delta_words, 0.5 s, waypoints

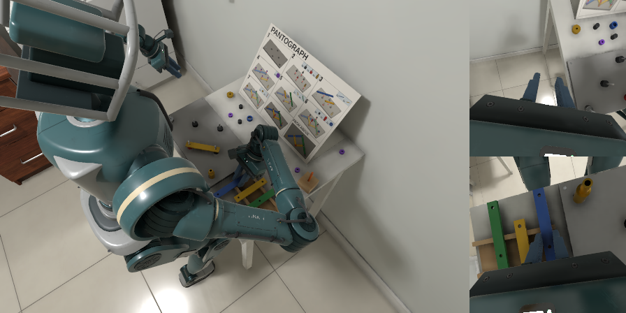R -19 907 429, -41 87 -29, -57 0 82, 21. L -253 815 860, 49 86 10, 18 1 -98, 31. Base. Camera 928, -3 87 50, 100 4 0

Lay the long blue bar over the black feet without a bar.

R left 15 up 58 away 17 cw 4 close 6 B500500500
